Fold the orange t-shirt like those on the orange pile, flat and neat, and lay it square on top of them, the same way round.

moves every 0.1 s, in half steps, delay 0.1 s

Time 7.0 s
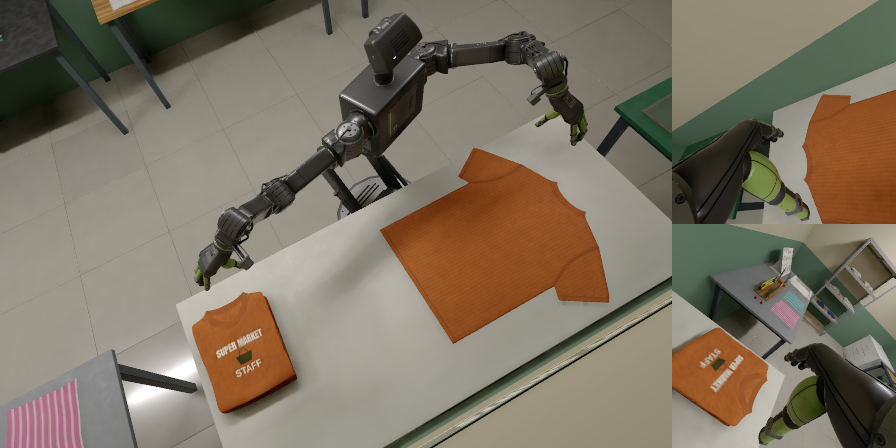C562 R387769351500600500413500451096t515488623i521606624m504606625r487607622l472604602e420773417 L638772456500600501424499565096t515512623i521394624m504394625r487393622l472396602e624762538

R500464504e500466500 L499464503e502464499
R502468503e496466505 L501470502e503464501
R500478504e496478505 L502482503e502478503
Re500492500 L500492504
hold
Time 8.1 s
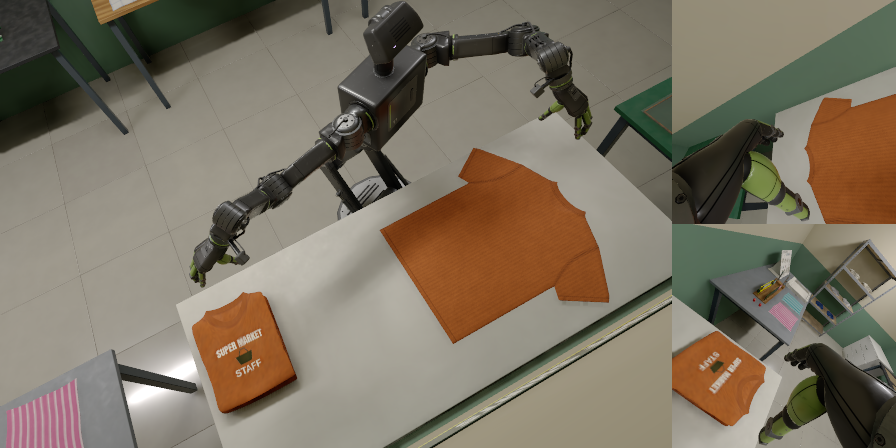C562 R387763351500600500413500451096t515488623i521606624m504606625r487607622l472604602e419767417 L638766456500600501424499565096t515512623i521394624m504394625r487393622l472396602e625755539

B495515457
R499494510 B494520444
B494523436
B493525431
B493525432
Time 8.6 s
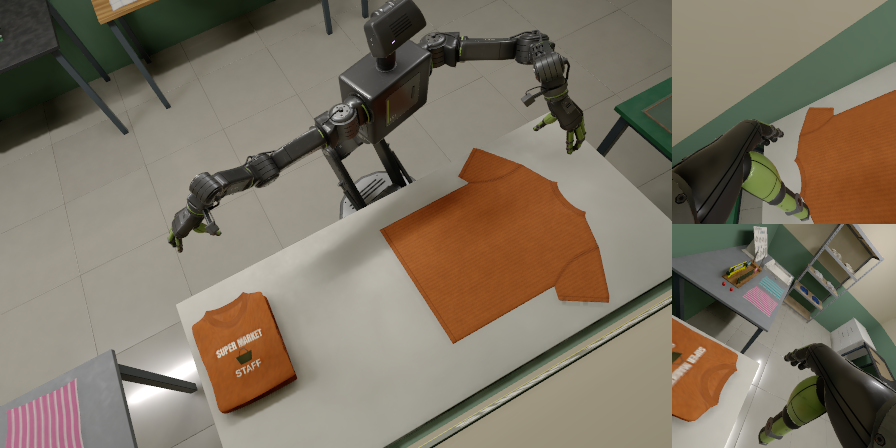C562 R364762382500600500406500466096t515488623i521606624m504606625r487607622l472604602e407767441 L630765443500600501436499577096t515512623i521394624m504394625r487393622l472396602e630755527

B494523437
B495519446
B496514459
B498508475
hold
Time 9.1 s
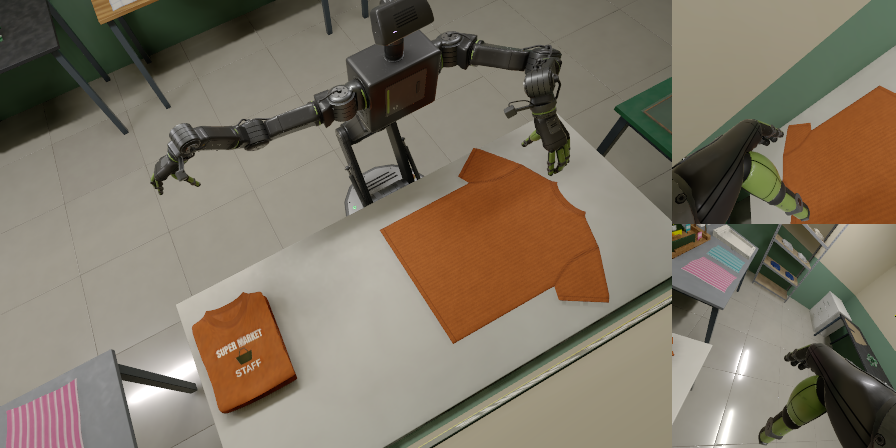C562 R343762428500600499401500488096t515488623i521606624m504606625r487607622l472604602e398767476 L615765428500600501455499589096t515512623i521394624m504394625r487393622l472396602e634755508

hold
hold
hold
hold
hold
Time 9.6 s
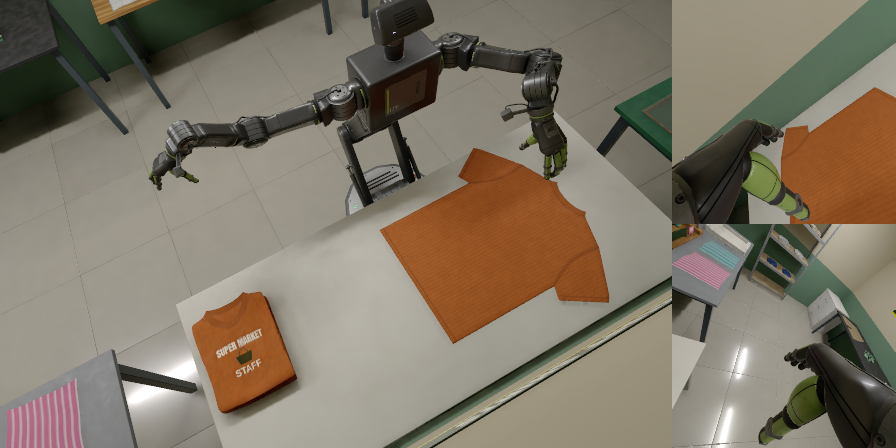C562 R342763428500600500401500489096t515488623i521606624m504606625r487607622l472604602e398767476 L614766426500600501455499589096t515512623i521394624m504394625r487393622l472396602e634755508

hold
hold
hold
hold
R518504492500492500500t500508501i500493501m500492500r500492500l500494503 L504508511t500492501i500507501m500508500r500508500l500506503
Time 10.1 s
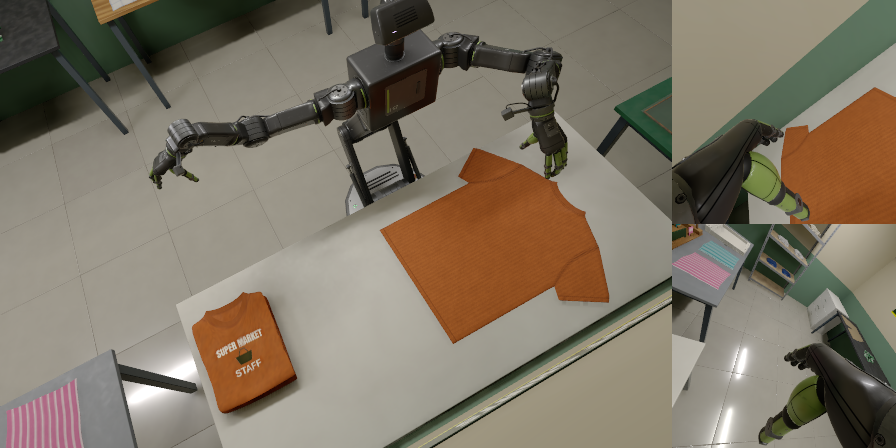C562 R342763428500600500401500489096t515488623i521606624m504606625r487607622l472604602e398767476 L614766426500600501455499589096t515512623i521394624m504394625r487393622l472396602e634755508

R537512481500486500500t500512501i500488501m500488500r500488500l500491505e490504531 L508518518t500489501i500512501m500512500r500512500l500509505
R549516476500482500500t500513501i500486501m500488500r500488500e487498542 L513526522500502500500t500487501i500514501m500512500r500512500
R553518476499480498500t500512500i500489500m500488500r500488500l501494503e488492539 L511526523t500488500i500511500m500512500r500512500l501506503
R557522474499480498500t500512500i500489500m500488500r500488500l501491503e491492536 L511528523t500488500i500511500m500512500r500512500l501509503
R556524472499478498500t500512500i500489500m500488500r500488500l501490502e492488535 L509530523498502501500t500488500i500511500m500512500r500512500l500510502
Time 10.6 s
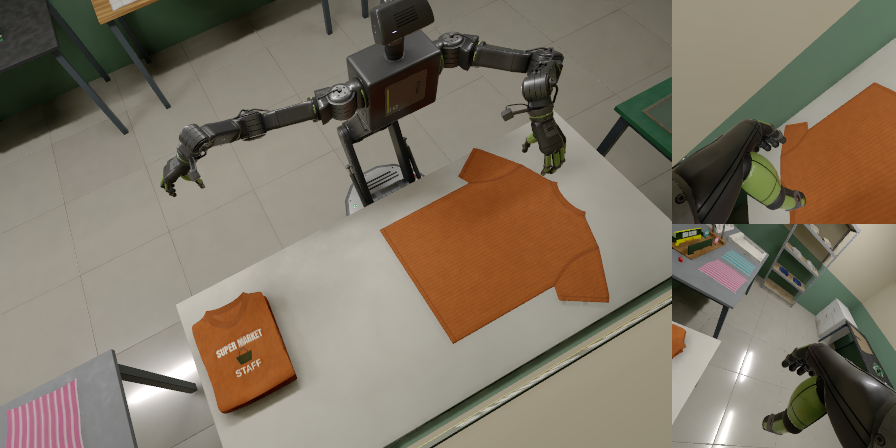C562 R351766423500600500403500477074t515503624i521590626m504592625r488592622l472595607e395766484 L616771430500600501456499590074t515498625i521410626m504408625r488408622l472405607e637759512

R559524470499476498500t500506500i500494500r500493500l500492501e495486531 L510532524t500499500i500501500m500504500r500506500l500508501
R563524473499476498500t500508500i500497500m500498500r500495500l500493500e496490521 L510532529500502500500t500491500i500503500m500501500r500505500l500507500
R567526473500476500500t500502500i500496500m500496500r500496500 L510534529t500497500i500505500m500505500r500504500
R569526472499474498500t500503500m500496500l500496500 L510534529500502500500i500505500m500505500r500504500l500504500
R572530472499472498500t500507499i500495499 L509538532500504500500t500498500i500504500m500505500
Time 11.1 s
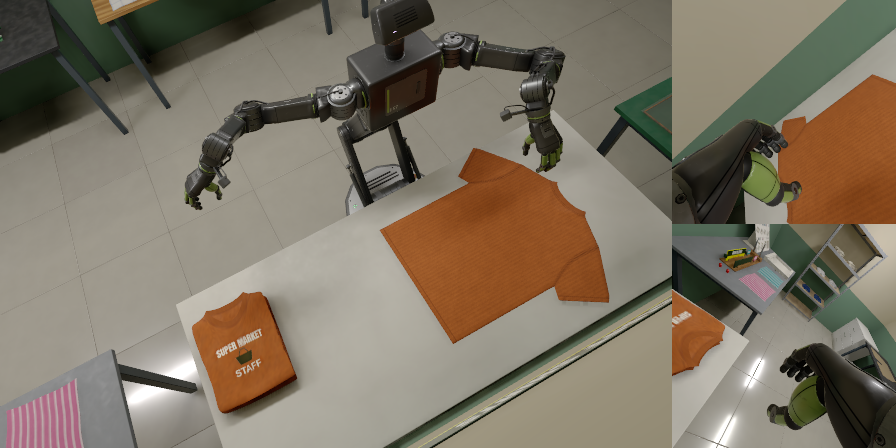C562 R367773414499600500410500457050t515516624i521580626m504581625r488579622l473582609e394764491 L619780436500600500457500591051t515485625i521419626m504418625r488420622l473418609e642765520

R573530474499472498500t501519497i500490499m500495499 L509540532t500489498i500505499m500502499
R575532477500472500500t500499500i500501500m500499500 L508540534t500498500i500501500m500501500
R577532476500470500500t500494501i500503500e500510496 L507540535500502500500
R578534478499468498500 L507540535500504500500
R580536479499468498500m500501500 L505542536
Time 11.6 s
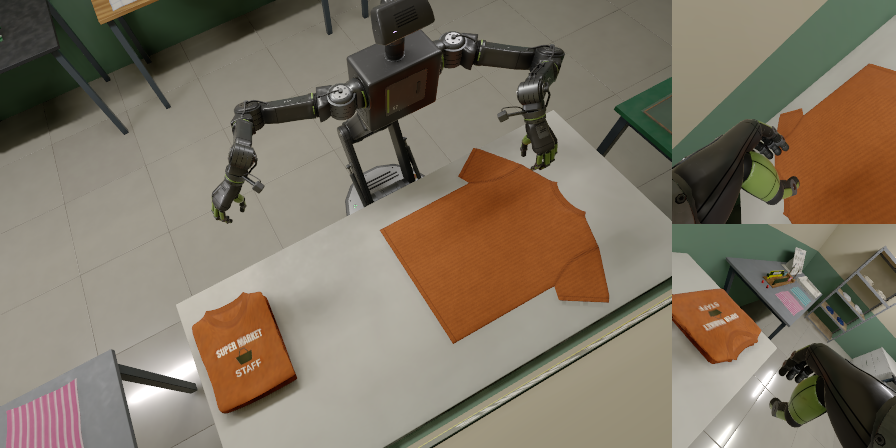C562 R387782407499600500424499435040t515521624i521575625m504576625r488578622l473580609e394766492 L621791445500600500460500591043t515481624i521424626m504423625r488422622l473420609e646771530

R581538483502468499500 L505544536501502502500
R582538482502468499500 L503544537501504502500
R582538485499466498500 L503544537
R583538487499466498500 L501544538498502501500
R581540492500466500500e502508487 L501546538498502501500
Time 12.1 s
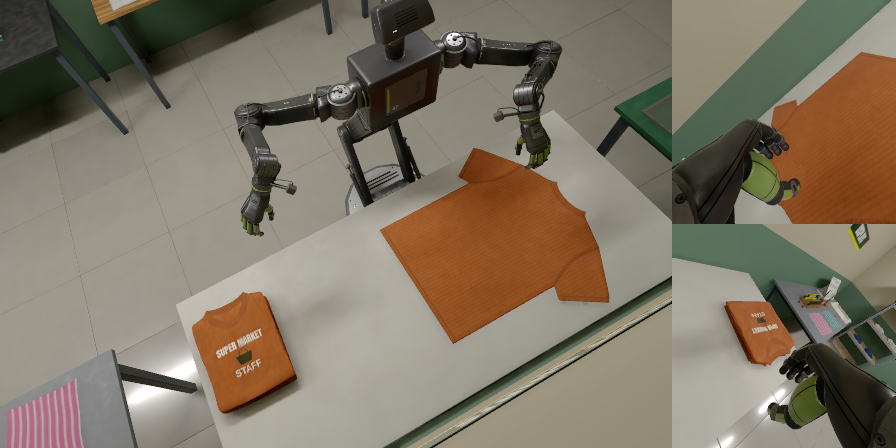C562 R409793401500600500448500415045t515517625i521577625m504577625r488578622l473580609e394766491 L622803454500600501462499593044t515483624i521423626m504423625r488422622l473420609e649776541

R581540492500466500500 L500546539500504500500
R580540495499464498500 L500546539e502504547
R579542496499464498500 L499544538500502500500
R576544500500464500500 L497544539500502500500
R576544504502464499500 L495544540500504500500
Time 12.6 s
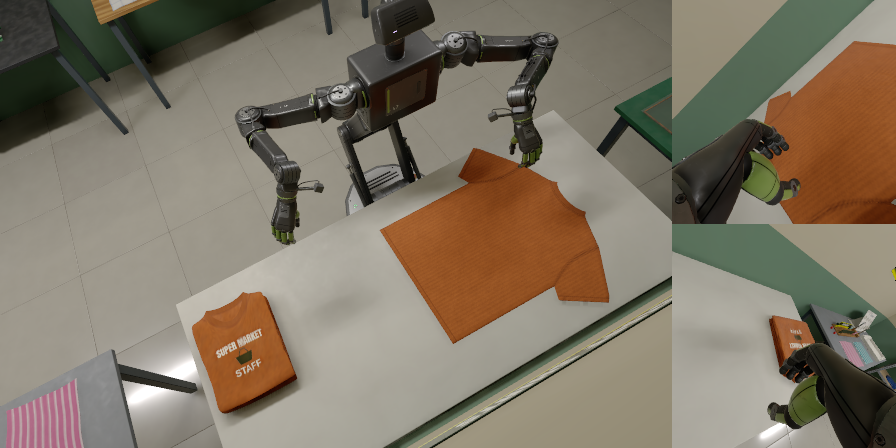C562 R432806398500600500481500402045t515517625i521577625m504577625r488578622l473580609e395767486 L621817465500600500465500594044t515483624i521423626m504423625r488422622l473420609e649779557

R577542509501466497500 L496544537
R579540512499466498500 L495544535501504502500
R580540518500464500500 L493542536
R582540522500464500500 L493542536498502501500
R581542525499466498500 L492542535498502501500
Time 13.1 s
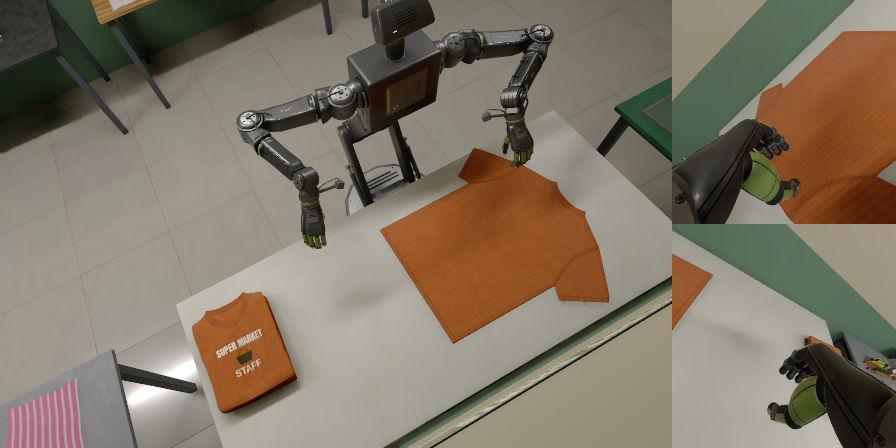C562 R451817401500600500511500401045t515517625i521577625m504577625r488578622l473580609e396767481 L620828474500600501467499594044t515483624i521423626m504423625r488422622l473420609e648780565

R580540526499466498500 L491540536500502500500
R577540529502466499500 L490538534500502500500
R575540530502468499500 L488538535
R573542530500468500500 L488536535
R571542531499468498500 L485536534500502500500
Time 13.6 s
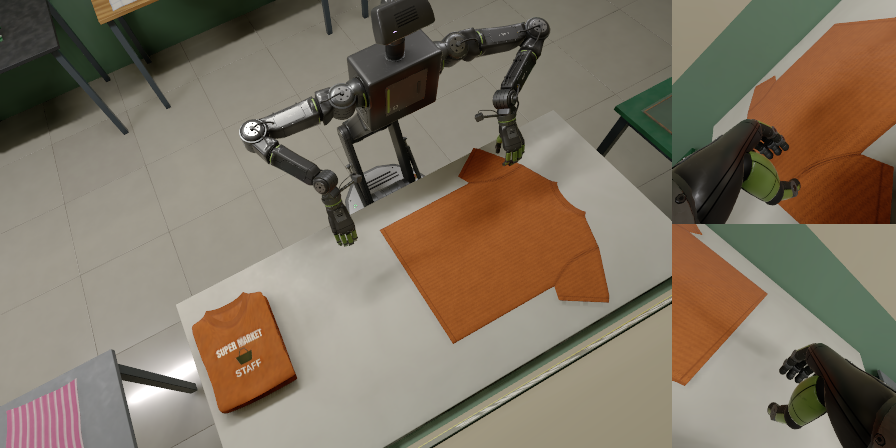C562 R473828407500600501541501409045t515517625i521577625m504577625r488578622l473580609e399769472 L617840483500600500469500595044t515483624i521423626m504423625r488422622l473420609e646779573

R565542532499470498500 L484534532
R559542530500472500500 L485532534
R555540528500472500500 L484530532
R553542527501472497500 L483530531
R547542526501476497500e527516463 L484528528
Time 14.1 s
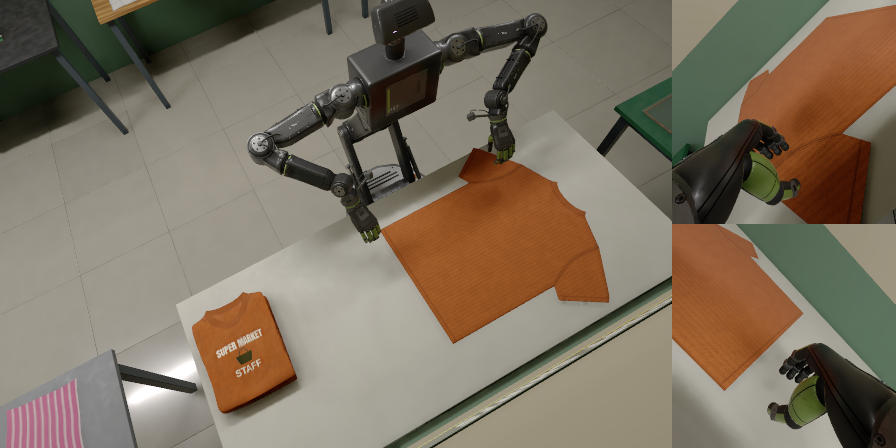C562 R490840415499600500565500424045t515517625i521577625m504577625r488578622l473580609e405773461 L613849492500600500470500595044t515483624i521423626m504423625r488422622l473420609e645779578

R542542524500480500500 L484526528501502502500
R538540522500484500500 L484526528
R536544523500486500500 L484524528
R533544520500488500500 L485522525
R528542521500488500500 L485520522
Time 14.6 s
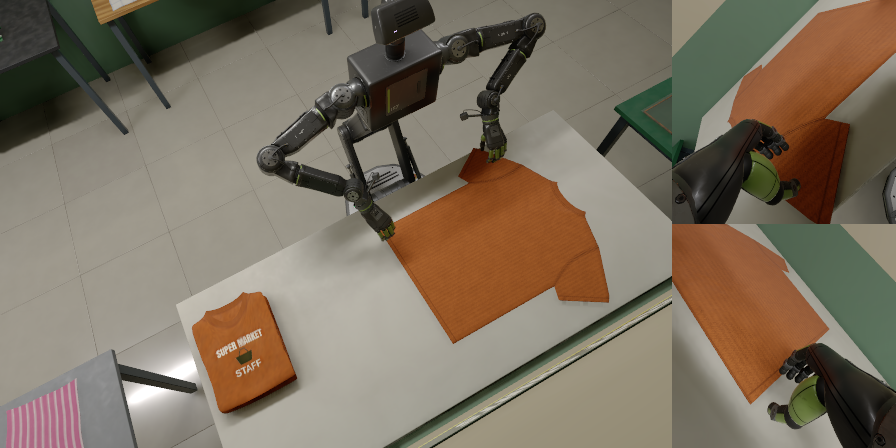C562 R503854422499600500579501438045t515517625i521577625m504577625r488578622l473580609e414780451 L609858500500600500471500596044t515483624i521423626m504423625r488422622l473420609e644779581

R527538519499488498500 L486520520
R523534516499490498500 L488516519
R513522511500494500500 L493510511
L496502505
hold
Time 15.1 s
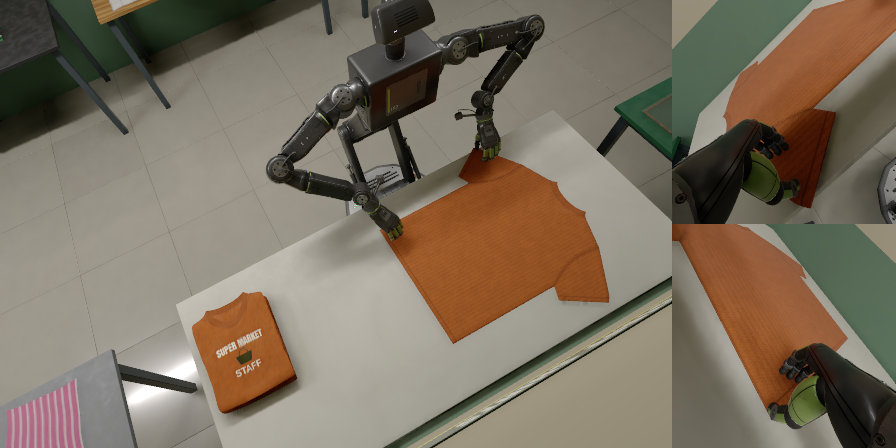C562 R508862425500600500584500445045t515517625i521577625m504577625r488578622l473580609e418784448 L606862504500600500471500596044t515483624i521423626m504423625r488422622l473420609e644781581

hold
hold
hold
R498496501
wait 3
R501502497 L500502500
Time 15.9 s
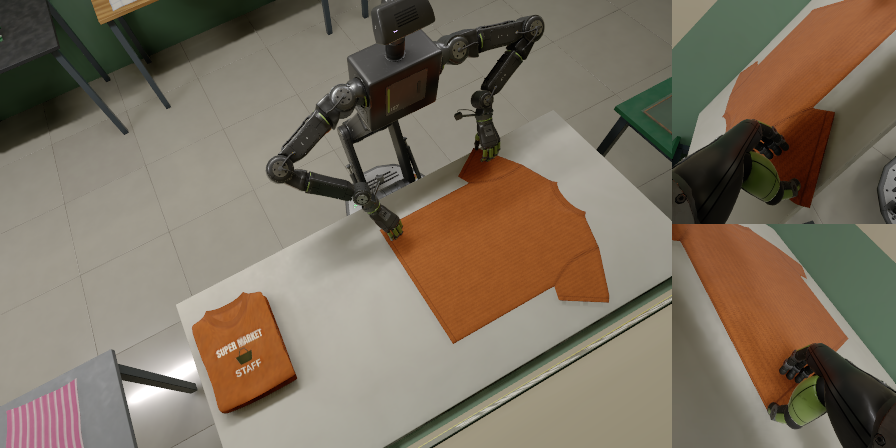C562 R508862425500600500583500445045t515517625i521577625m504577625r488578622l473580609e418784448 L606862504500600501471499596044t515483624i521423626m504423625r488422622l473420609e644781581

R504512491 L500510500
R506516490 L498514501
R503510494 L499510503
R501506497 L499506503
R498504501 L498504501
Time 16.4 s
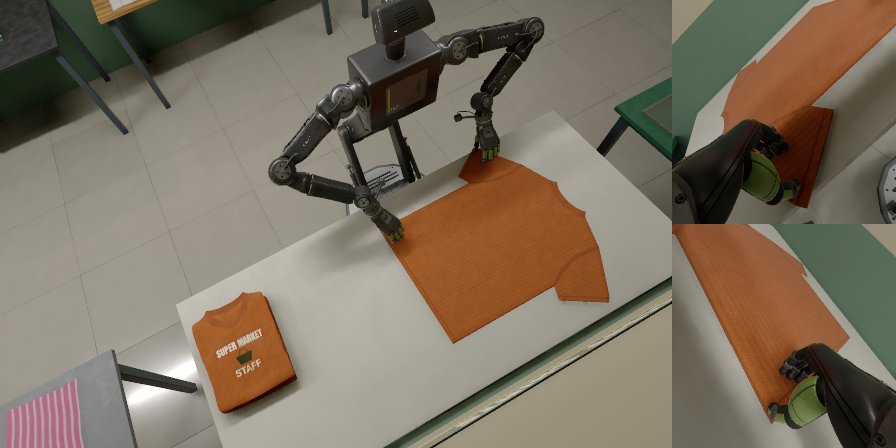C562 R509865423500600500583500445045t515517625i521577625m504577625r488578622l473580609e419786447 L606865504500600501471499596044t515483624i521423626m504423625r488422622l473420609e644782580

R499504503 L498504501
R499504503 L500504500
R501506502 L500504500
R498506501 L500504500
R498506501 L501504502
